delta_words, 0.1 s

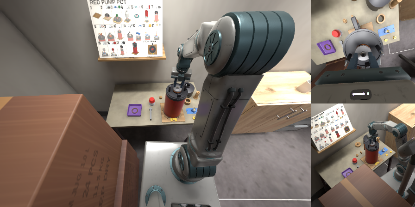R 149 486 495, 0 100 -1, 98 0 -18, 32. Base. Head 2 54. Camera 1512, 0 81 58, 100 0 0

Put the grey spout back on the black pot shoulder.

R left 10 up 34 near 5 tipaway 0
